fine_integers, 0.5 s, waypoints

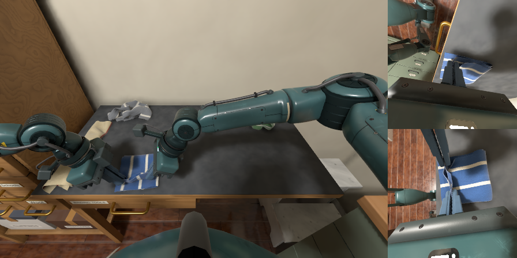R 364 126 886, -9 53 -84, 99 17 0, 3. L 346 212 888, 6 -36 -93, 99 15 0, 3. Base. Head 0 42. Camera 113 0 1290, 74 0 -67, 0 -100 0
36374,12619,88620,-17119,-20327,-5023,303,34598,21166,88826,18459,21496,-3510,344,0,0,0,11,7346

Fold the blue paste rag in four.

35956,12625,88720,-17188,-20222,-5060,3403,34207,21162,88835,18471,21531,-3536,3443,11,77,9,4,7346
